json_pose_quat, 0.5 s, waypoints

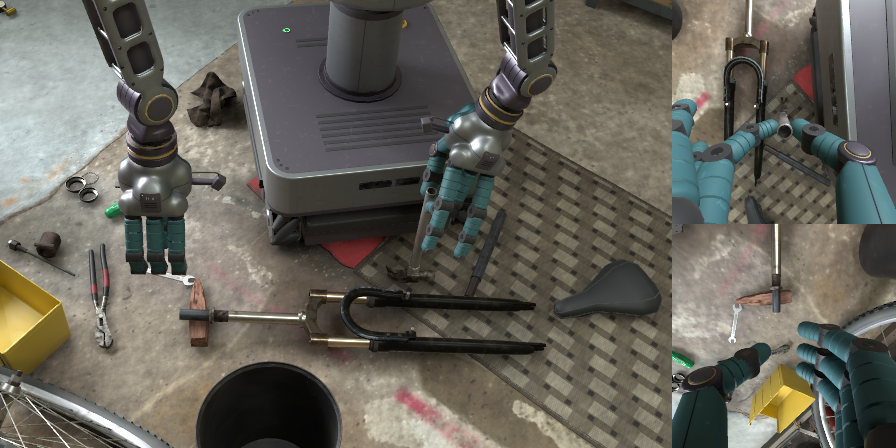R 466 -497 270, 12 -5 -99, 98 -14 13, 40, tips 0 -36 232, 37 33 235, 0 33 235, -37 33 234. L 422 57 292, -3 -34 -94, -99 10 0, 16, tips 0 24 231, 37 -139 225, 0 -20 234, -37 -140 224. Camera 1372 -420 1402, -62 18 -76, 20 98 7
{"right": {"position": [0.466, -0.497, 0.270], "rotation": [0.059, 0.754, 0.653, 0.032], "gripper": 0.040, "thumb": [0.000, -0.036, 0.232], "index": [0.037, 0.033, 0.235], "middle": [0.000, 0.033, 0.235], "ring": [-0.037, 0.033, 0.234]}, "left": {"position": [0.422, 0.057, 0.292], "rotation": [0.127, 0.661, -0.731, 0.116], "gripper": 0.016, "thumb": [0.000, 0.024, 0.231], "index": [0.037, -0.139, 0.225], "middle": [0.000, -0.020, 0.234], "ring": [-0.037, -0.140, 0.224]}}

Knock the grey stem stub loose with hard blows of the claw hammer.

{"right": {"position": [0.465, -0.498, 0.270], "rotation": [0.040, 0.945, 0.320, 0.050], "gripper": 0.047, "thumb": [0.000, -0.039, 0.231], "index": [0.037, 0.036, 0.235], "middle": [0.000, 0.036, 0.235], "ring": [-0.037, 0.036, 0.234]}, "left": {"position": [0.421, 0.057, 0.306], "rotation": [0.127, 0.661, -0.730, 0.115], "gripper": 0.001, "thumb": [0.000, 0.006, 0.224], "index": [0.037, -0.126, 0.231], "middle": [0.000, 0.007, 0.222], "ring": [-0.037, -0.124, 0.232]}}
